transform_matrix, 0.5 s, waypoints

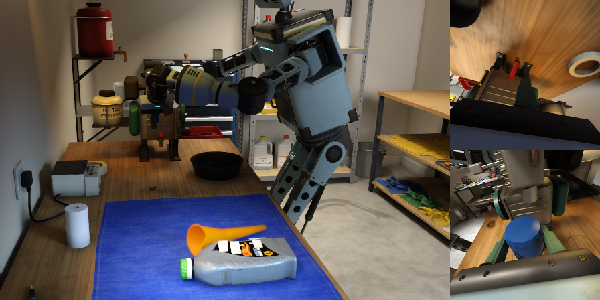R 580 -159 951, -6 94 -35, 100 6 0, 63. L 617 228 952, 8 -49 -87, 99 16 -1, 0. Base. Camera 684 1890 1353, -19 -94 -29, -98 19 2
right matrix: -0.022 0.998 -0.059 0.580 0.349 0.063 0.935 -0.159 0.937 0.000 -0.350 0.951; gripper: 0.063
left matrix: -0.143 0.987 0.076 0.617 0.855 0.162 -0.492 0.228 -0.498 -0.005 -0.867 0.952; gripper: 0.000
base: 0.000 0.000 0.000

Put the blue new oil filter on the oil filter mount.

right matrix: -0.022 0.998 -0.059 0.580 0.348 0.063 0.935 -0.131 0.937 0.000 -0.349 0.952; gripper: 0.053
